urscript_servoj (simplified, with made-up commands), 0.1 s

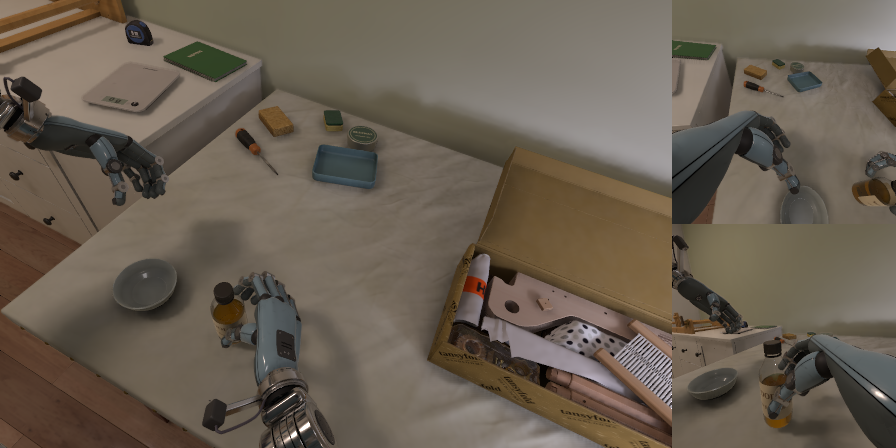R joints 10 47 -45 130 10 -25 70, 376 35 71, -12 70 -71, 92 35 19, 64, tips 16 50 128, 25 133 128, 7 130 128, -11 127 123, -28 131 107. L joints -4 93 1 114 108 -45 42, 439 283 167, -34 -67 -66, -89 -1 47, 60, tips 16 -51 128, 25 -127 127, 6 -127 127, -11 -128 122, -27 -131 106. Torso joints 334. Camera 174 -201 643, 61 26 -75, 48 -87 9
right: servoj([0.1671, 0.8133, -0.7874, 2.2700, 0.1685, -0.4335, 1.2224])
right: rq_move(103)
right: set_thumb([0.016, 0.050, 0.128])
right: set_index([0.025, 0.133, 0.128])
right: set_middle([0.007, 0.130, 0.128])
right: set_ring([-0.011, 0.127, 0.123])
right: set_little([-0.028, 0.131, 0.107])
left: servoj([-0.0727, 1.6253, 0.0235, 1.9982, 1.8864, -0.7821, 0.7267])
left: rq_move(114)
left: set_thumb([0.016, -0.051, 0.128])
left: set_index([0.025, -0.127, 0.127])
left: set_middle([0.006, -0.127, 0.127])
left: set_ring([-0.011, -0.128, 0.122])
left: set_little([-0.027, -0.131, 0.106])
set_torso([0.334])

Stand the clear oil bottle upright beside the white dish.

right: servoj([0.1880, 0.9177, -0.7435, 2.3138, 0.2448, -0.4149, 1.2514])
right: rq_move(33)
right: set_thumb([0.016, 0.034, 0.126])
right: set_index([0.025, 0.145, 0.127])
right: set_middle([0.007, 0.145, 0.128])
right: set_ring([-0.011, 0.142, 0.122])
right: set_little([-0.026, 0.144, 0.108])
left: set_thumb([0.016, -0.052, 0.128])
left: set_middle([0.006, -0.128, 0.127])
